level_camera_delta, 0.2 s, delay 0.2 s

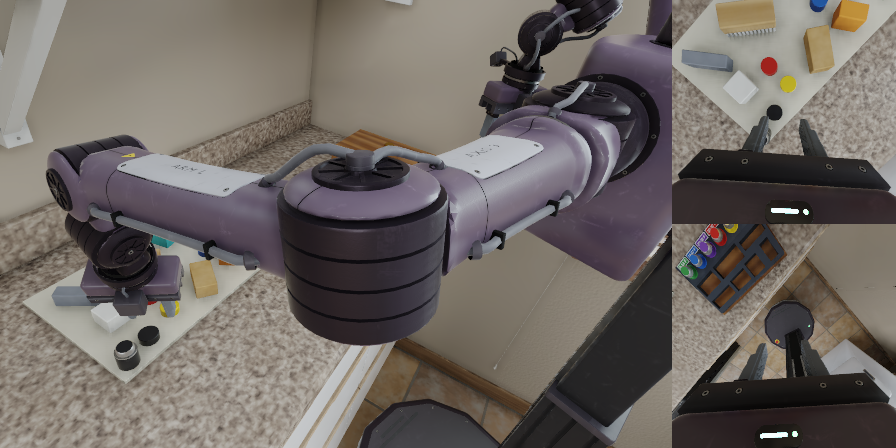R 362 286 722, 0 100 0, 95 0 31, 48. L -222 484 395, -4 96 29, 99 0 15, 44. Base. Camera 577, 8 59 81, 99 -13 0

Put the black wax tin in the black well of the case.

R500500500 L468515457500494500500
